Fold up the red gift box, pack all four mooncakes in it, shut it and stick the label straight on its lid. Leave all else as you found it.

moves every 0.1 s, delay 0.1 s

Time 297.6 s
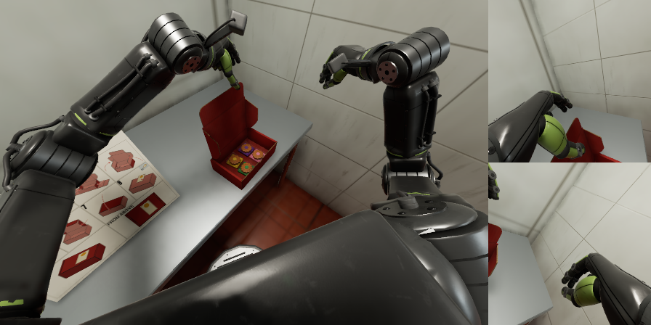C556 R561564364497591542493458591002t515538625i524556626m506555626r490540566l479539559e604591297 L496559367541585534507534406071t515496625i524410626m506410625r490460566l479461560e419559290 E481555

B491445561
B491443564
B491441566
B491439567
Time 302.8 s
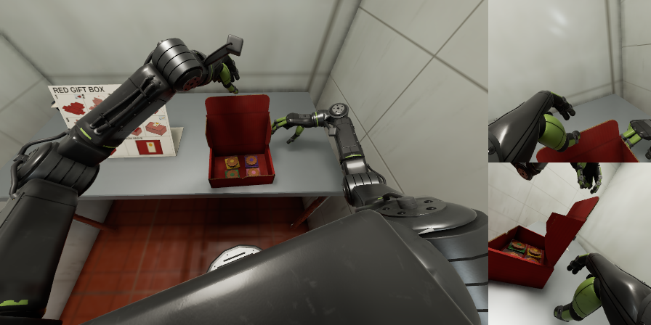C556 R542629372451587496415453524072t515503625i523590625m507591625r490540566l479539559e585606298 L494566365542584534507534406028t515475625i524431626m506431625r490460566l479461560e416565288 E481555

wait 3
R499498499
hold
hold
R499499498
hold
Le496490500
Le492478500
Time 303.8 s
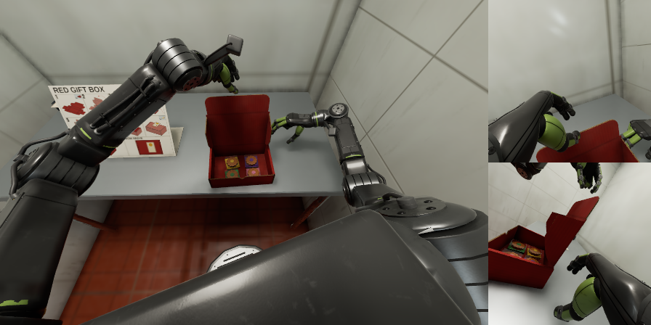C556 R541629372451587496415453525072t515503625i523590625m507591625r490540566l479539559e585606297 L494567365542584534507534406028t515475625i524431626m506431625r490460566l479461560e415563287 E481555

Le490470499
L500498498e490464498
Le494463498
Le496466497
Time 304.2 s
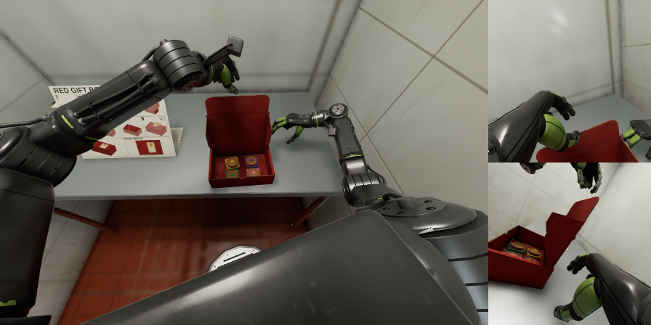C556 R541629372451587496415453525072t515503625i523590625m507591625r490540566l479539559e585606297 L495567365542584534507534406029t515475625i524431626m506431625r490460566l479461560e411549287 E481555

L499498499501500500500e498465496
Le500466495
Le503470496
hold
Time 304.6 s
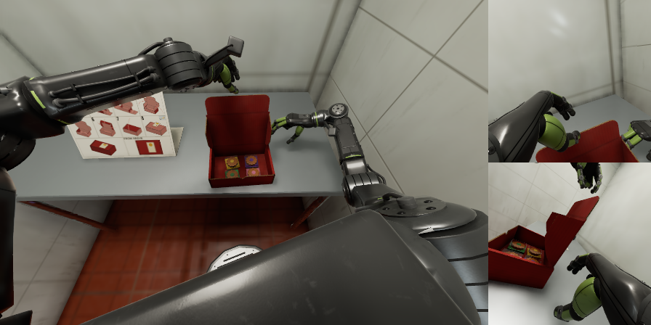C556 R541629372451587496415453525072t515503625i523590625m507591625r490540566l479539559e585606297 L494567365542584534507535406029t515475625i524431626m506431625r490460566l479461560e410534284 E481555

hold
hold
hold
hold
R481506503499494499500 L499511498494500500500
